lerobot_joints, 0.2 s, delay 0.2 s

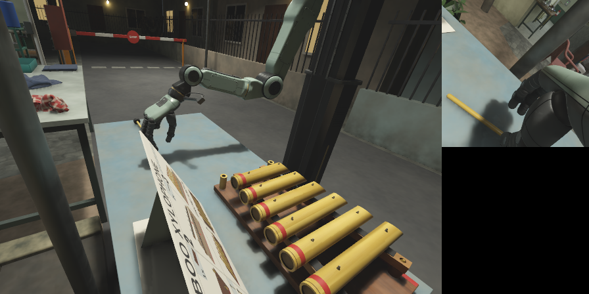R joints -9 11 92 7 -65 -17, 645 130 90, 4 -5 -100, 91 41 2, 42, tips 20 25 149, 31 87 150, 8 87 150, -13 49 80. Torso joints 758. Base. Camera 618 862 463, -24 -85 -48, -97 23 9
{"j1.pos": -9.2, "j2.pos": 11.0, "j3.pos": 91.6, "j4.pos": 7.1, "j5.pos": -64.9, "j6.pos": -16.9, "grip.pos": 37, "thumb_x.pos": 19.8, "thumb_y.pos": 25.4, "thumb_z.pos": 148.6, "index_x.pos": 30.7, "index_y.pos": 86.8, "index_z.pos": 150.1, "middle_x.pos": 7.9, "middle_y.pos": 86.6, "middle_z.pos": 149.5, "ring_x.pos": -13.2, "ring_y.pos": 48.9, "ring_z.pos": 79.8, "t1.pos": 757.8, "forward.pos": 0.0, "left.pos": 0.0, "turn_left.pos": 0.0}

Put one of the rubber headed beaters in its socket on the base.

{"j1.pos": -7.6, "j2.pos": 12.7, "j3.pos": 86.3, "j4.pos": 6.4, "j5.pos": -62.2, "j6.pos": -16.0, "grip.pos": 37, "thumb_x.pos": 19.7, "thumb_y.pos": 25.3, "thumb_z.pos": 148.6, "index_x.pos": 30.8, "index_y.pos": 86.4, "index_z.pos": 150.0, "middle_x.pos": 7.9, "middle_y.pos": 86.7, "middle_z.pos": 149.5, "ring_x.pos": -13.1, "ring_y.pos": 48.7, "ring_z.pos": 79.4, "t1.pos": 757.8, "forward.pos": -0.1, "left.pos": 0.0, "turn_left.pos": 0.0}
